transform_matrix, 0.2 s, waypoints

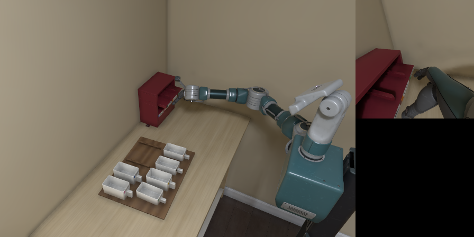R 728 -404 173, 62 -4 -79, -6 -100 0, 92, tips 15 -7 125, 24 100 126, 6 100 125, -10 41 66, -22 39 60. Base. Camera 188 736 1050, 33 -70 -63, -89 -45 2
matrix: 0.786 -0.057 0.615 0.728 -0.043 -0.998 -0.038 -0.404 0.617 0.003 -0.787 0.173; gripper: 0.092; thumb: 0.015 -0.007 0.125; index: 0.024 0.100 0.126; middle: 0.006 0.100 0.125; ring: -0.010 0.041 0.066; little: -0.022 0.039 0.060
base: 0.000 0.000 0.000

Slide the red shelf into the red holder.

matrix: 0.785 -0.068 0.615 0.752 -0.049 -0.998 -0.048 -0.404 0.617 0.007 -0.787 0.168; thumb: 0.015 -0.006 0.125; index: 0.024 0.100 0.125; little: -0.021 0.039 0.059
